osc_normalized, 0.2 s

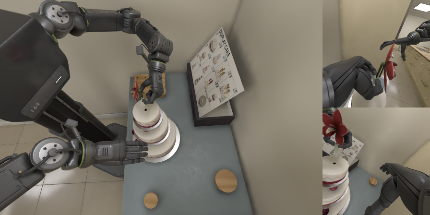R 440 -65 475, 3 23 -97, 91 40 13, 81, tips 13 -27 93, 18 106 93, 4 107 95, -11 107 91, -25 103 73. L 415 106 473, -48 -66 -57, -82 57 3, 2, tips 14 -27 90, 16 -47 92, 5 -37 55, -8 -33 50, -17 -32 46. Base. Camera 617 -114 953, -23 40 -89, 92 37 -7

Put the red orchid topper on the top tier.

[0.000, 0.000, 0.000, 0.000, 0.000, 0.000, -1.00, 0.000, 0.000, 0.000, 0.000, 0.000, 0.000, 0.000, 0.000, 0.000, 0.000, 0.000, 0.000, 0.000, 0.000, 0.000, -0.004, -0.007, -0.048, -0.001, 0.000, -0.013, 1.00, 0.000, 0.000, 0.000, 0.000, 0.000, 0.000, 0.000, 0.000, 0.000, 0.000, 0.000, 0.000, 0.000, 0.000, 0.000, 0.000, 0.000, 0.000]
